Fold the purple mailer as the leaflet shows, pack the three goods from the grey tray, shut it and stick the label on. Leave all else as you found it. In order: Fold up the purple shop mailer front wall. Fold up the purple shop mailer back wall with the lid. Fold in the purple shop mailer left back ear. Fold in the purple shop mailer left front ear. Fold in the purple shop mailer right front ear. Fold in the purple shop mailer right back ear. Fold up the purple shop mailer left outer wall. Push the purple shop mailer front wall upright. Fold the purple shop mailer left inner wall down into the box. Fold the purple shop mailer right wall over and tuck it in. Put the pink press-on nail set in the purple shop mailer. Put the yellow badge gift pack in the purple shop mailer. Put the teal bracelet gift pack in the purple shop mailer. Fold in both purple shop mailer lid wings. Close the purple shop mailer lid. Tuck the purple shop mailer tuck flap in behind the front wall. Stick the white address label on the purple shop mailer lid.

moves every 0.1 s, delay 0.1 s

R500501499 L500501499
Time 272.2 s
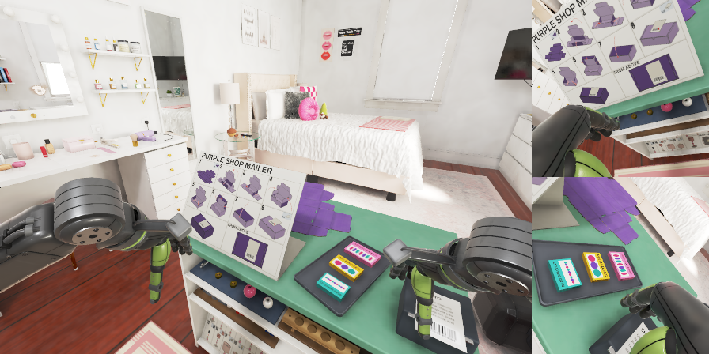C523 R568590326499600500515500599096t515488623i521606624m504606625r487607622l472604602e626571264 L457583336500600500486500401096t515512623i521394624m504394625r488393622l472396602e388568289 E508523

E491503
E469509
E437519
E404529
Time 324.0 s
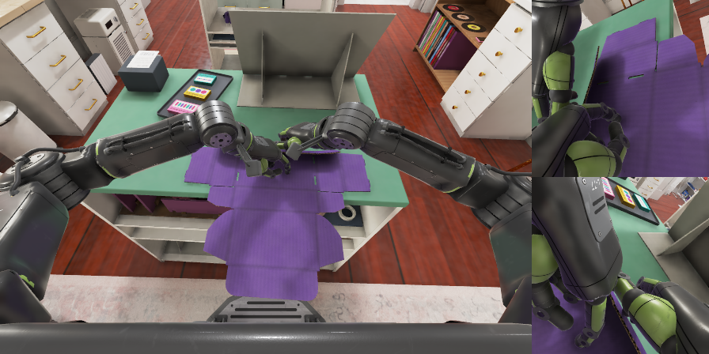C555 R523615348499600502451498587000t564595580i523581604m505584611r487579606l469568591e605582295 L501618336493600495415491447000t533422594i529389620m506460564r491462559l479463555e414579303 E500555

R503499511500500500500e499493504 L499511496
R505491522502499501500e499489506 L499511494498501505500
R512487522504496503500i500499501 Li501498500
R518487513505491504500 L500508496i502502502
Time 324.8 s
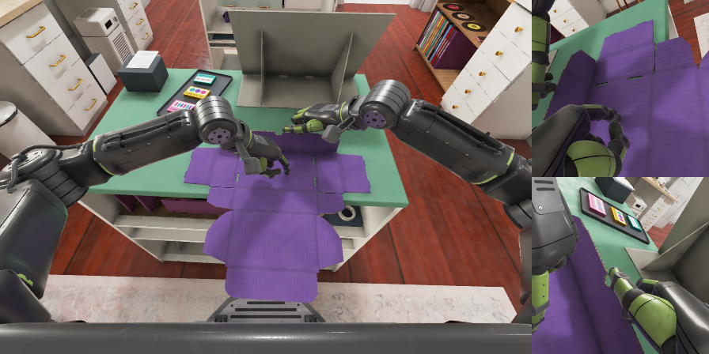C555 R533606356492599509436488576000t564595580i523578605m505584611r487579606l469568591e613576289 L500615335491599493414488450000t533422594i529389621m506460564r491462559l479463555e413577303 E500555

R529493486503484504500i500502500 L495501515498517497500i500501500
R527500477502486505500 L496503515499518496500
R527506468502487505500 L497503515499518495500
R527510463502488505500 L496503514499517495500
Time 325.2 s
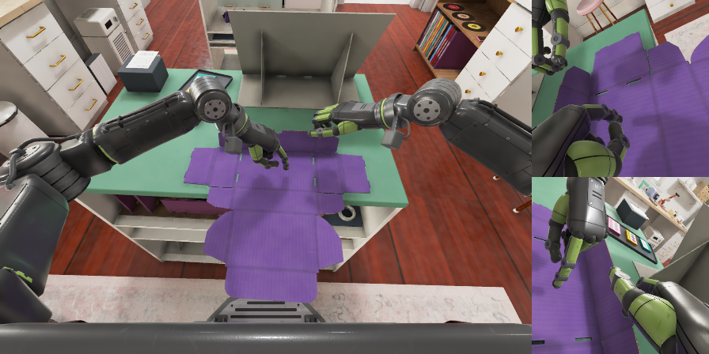C555 R546603350484598511421481558000t564595580i523580605m505584611r487579606l469568591e624572277 L499614341493599493404491473000t533422594i529390621m506460564r491462559l479463555e414576305 E500555

R526513460501488505500 L496503514499517496500
R526513459501488505500 L496503514499517496500
R526513459501487505500 L496505512499514496500
R525513459501487505500 L497507509499511497500
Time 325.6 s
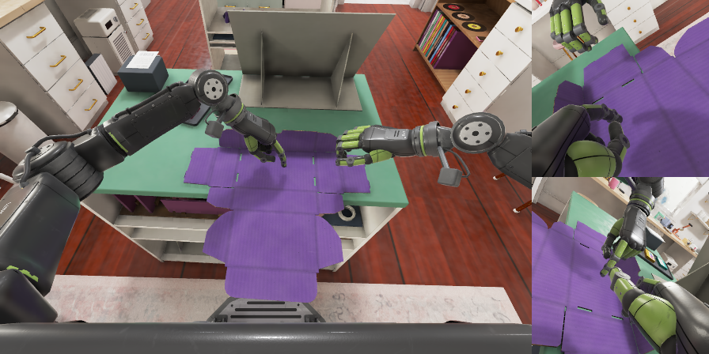C555 R557607334475596511414473542000t564595580i523580605m505584611r487579606l469568591e633566258 L498615348497600492400497499000t533422594i529390621m506460564r491462559l479463555e419577307 E500555

R526513460501488505500 L498510505
R526513460501488505500 L499510501500502499500
R526513459501488505500 L499511500
R525513459501488505500 L499512500
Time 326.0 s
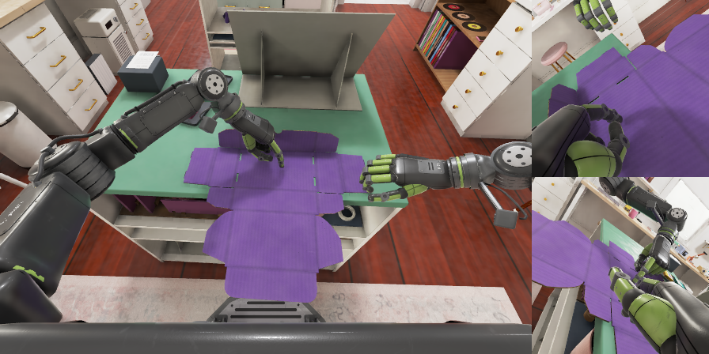C555 R569612317466594508410465525000t564595580i523580605m505584611r487579606l469568591e637555245 L497618351499600491400500509000t533422594i529390621m506460564r491462559l479463555e422578307 E500555

R524514460501488504500 L499512499
R520517461501489504500 L499512499
R512523462500492503500 L500512499
R505529464500496502500 L500511498i498501501
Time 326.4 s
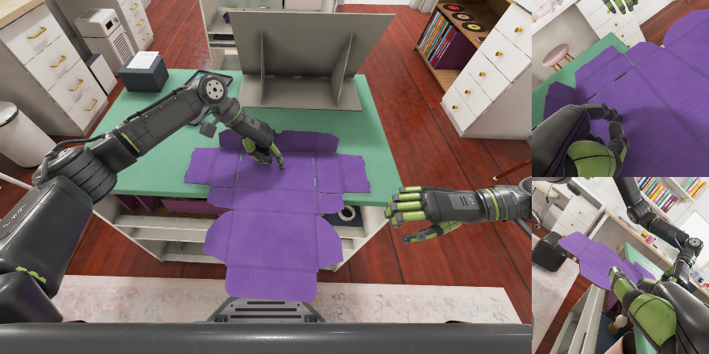C555 R580619298458591504410458508000t564595580i523580605m505584611r487579606l469568591e637543239 L498621352502600491400503509000t533422594i530389621m506460564r491462559l479463555e423581307 E500555

R499533465
R496533468 Li498503502
R496521480499499499500
Li498503501
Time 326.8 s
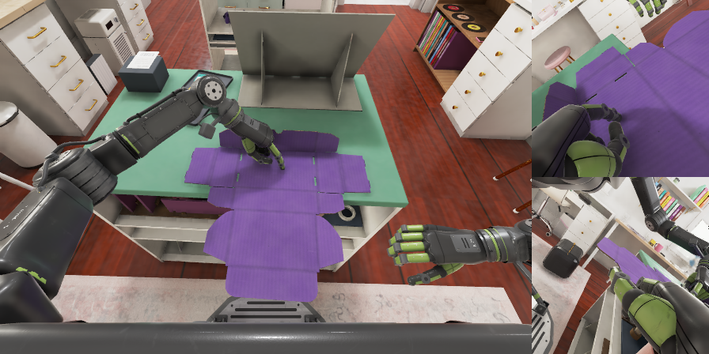C555 R580631285457590503410457506000t564595580i523580605m505584611r487579606l469568591e637544239 L498621351503600491401504509000t533422594i530388621m506460564r491462559l479463555e423581307 E500555

hold
R500501501500500500500
Li497504502
hold
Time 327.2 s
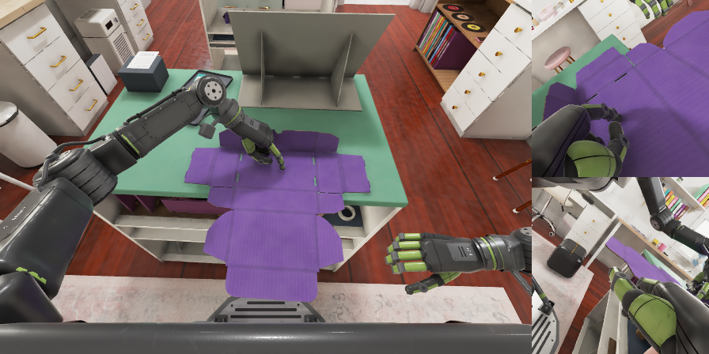C555 R579633283458591503410458505000t564595580i523580605m505584611r487579606l469568591e637544239 L498621351503600491401504509000t533422594i530389621m506460564r491462559l479463555e423581307 E500555

hold
Li497504502
hold
R499502502
Li498503501
hold
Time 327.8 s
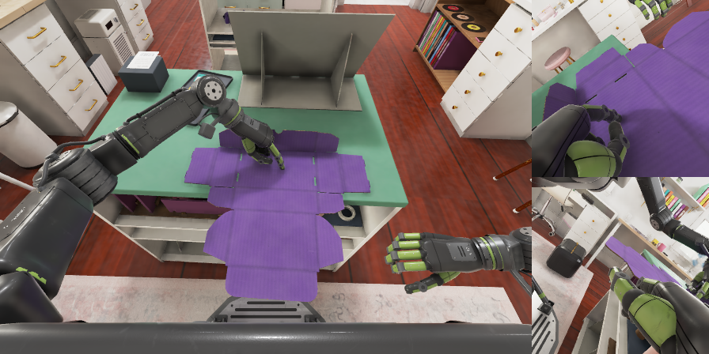C555 R579633284458590503410457505000t564595580i523580605m505584611r487579606l469568591e637544239 L498621351504600491401504509000t533422594i529389621m506460564r491462559l479463555e423581307 E500555

hold
Rt500501499i500503502m500501500 Li497505501
Rt499503498i501518508m500510506r500503502l499501500
Rt497504497i502538508m500532510r499520508l498509505
Rt495506496i503550496m499551503r498541508l496528508 Li497506502
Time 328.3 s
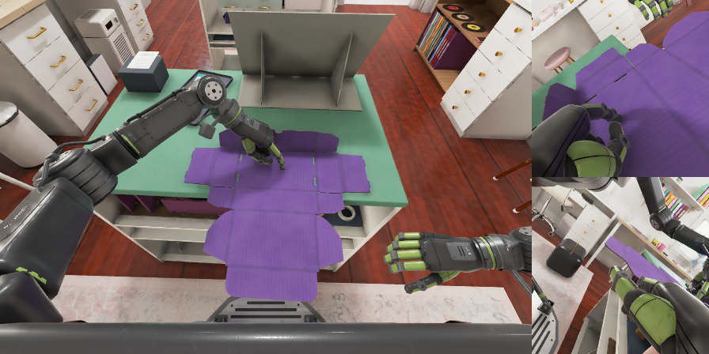C555 R579633284458591503410457505000t564597579i524591611m505590615r487581607l468569591e637545239 L498621351503600491401504509000t533422594i529389620m506460564r491462559l479463555e423581307 E500555

Rt493505497i502538489m499551489r496555493l494545499
Rt494504498i501522487m499532485r497543484l494542489
Rt496503499i501509492m500516488r498522486l496524488 Li497506503
Ri501506494m500508492r499509492l498509492 Li497507503
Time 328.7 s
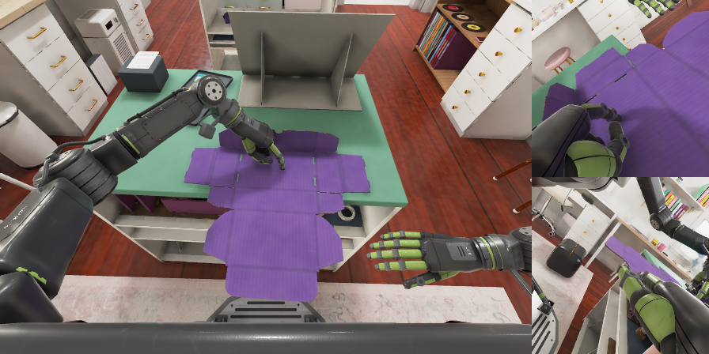C555 R579633284458591503410457505025t557603575i526639602m504647608r483640603l461617590e637545239 L498621351504600491401504510000t533422594i529389620m506460564r491462559l479463555e423581307 E500555

Rm500505495l499503497
R495507500t497501500
R487517498i500501499l500501499
R481524497t499501500r500500499
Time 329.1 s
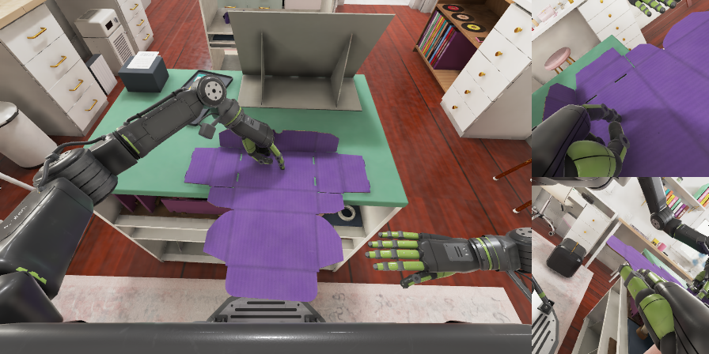C555 R578635283458591503410458505029t555604575i527643597m504654602r482645598l460623585e637545240 L498621351504600491401504510000t533422594i529390621m506460564r491462559l479463555e423581307 E500555

R478525498r500501499
R476520499t502499500r500500499 Li498507503
R473513499t499500500r500499500
R471506500t501500500r500499501
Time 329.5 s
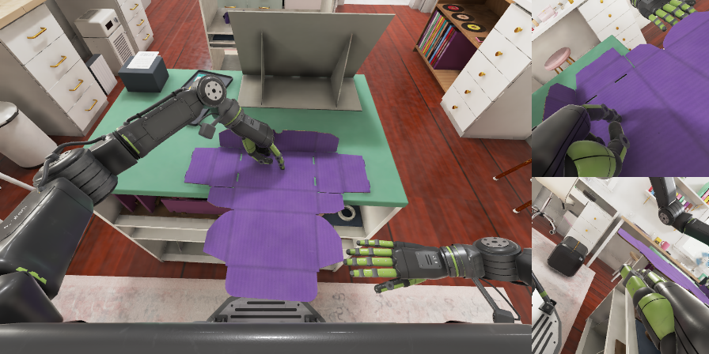C555 R568644282458590503410457506029t555604575i527643597m504654602r482645597l460623585e637555242 L498621351504600491401505510000t533422594i529390621m506460564r491462559l479463555e423581307 E500555

R468501502
R467498503
R468497503
R473493502
